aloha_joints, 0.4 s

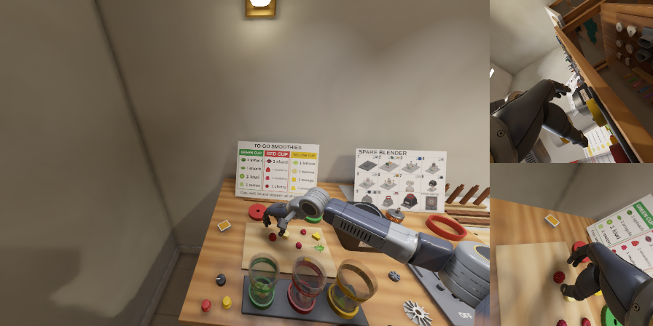R joints 36 80 -91 87 75 -51 8, 552 -65 81, 0 0 -100, 71 71 0, 45, tips 14 17 124, 24 77 126, 6 78 125, -10 40 66, -21 39 60. L joints -51 22 -53 83 -61 -69 -4, 280 -257 66, 98 1 -18, -1 100 0, 96, tips 15 12 123, 21 -106 124, 4 -106 125, -13 -107 122, -27 -102 104. Torso joints 608. Base. Camera 123 7 614, 86 8 -50, 9 -100 0
[-0.895, 0.383, -0.928, 1.453, -1.068, -1.203, -0.074, 1.00, 0.015, 0.012, 0.123, 0.021, -0.106, 0.124, 0.004, -0.106, 0.125, -0.013, -0.107, 0.122, -0.027, -0.102, 0.104, 0.629, 1.396, -1.596, 1.514, 1.318, -0.896, 0.132, 0.47, 0.014, 0.017, 0.124, 0.024, 0.077, 0.126, 0.006, 0.078, 0.125, -0.010, 0.040, 0.066, -0.021, 0.039, 0.060, 0.608, 0.000, 0.000, 0.000]

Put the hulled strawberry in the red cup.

[-0.894, 0.383, -0.928, 1.453, -1.068, -1.202, -0.074, 1.00, 0.015, 0.012, 0.123, 0.021, -0.106, 0.124, 0.004, -0.106, 0.125, -0.013, -0.107, 0.122, -0.028, -0.104, 0.102, 0.629, 1.375, -1.606, 1.505, 1.303, -0.883, 0.125, 0.47, 0.015, 0.017, 0.125, 0.024, 0.077, 0.126, 0.006, 0.078, 0.125, -0.010, 0.040, 0.066, -0.022, 0.039, 0.059, 0.607, 0.000, 0.000, 0.000]
